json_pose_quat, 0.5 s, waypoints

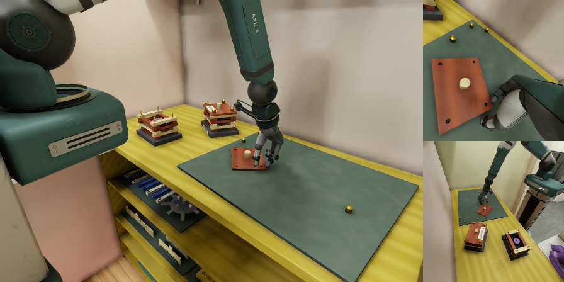R 525 -181 35, -31 13 -94, 87 -37 -34, 23, tips 15 21 125, 15 74 126, 6 44 74. Base. Camera -106 -461 424, 72 55 -42, 60 -80 -1
{"arm": {"position": [0.525, -0.181, 0.035], "rotation": [0.143, -0.822, -0.542, 0.094], "gripper": 0.023, "thumb": [0.015, 0.021, 0.125], "index": [0.015, 0.074, 0.126], "middle": [0.006, 0.044, 0.074]}, "base": [0.000, 0.000, 0.000]}

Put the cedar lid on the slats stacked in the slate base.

{"arm": {"position": [0.530, -0.157, 0.062], "rotation": [0.114, -0.813, -0.565, 0.081], "thumb": [0.015, 0.020, 0.125], "index": [0.015, 0.073, 0.126]}}
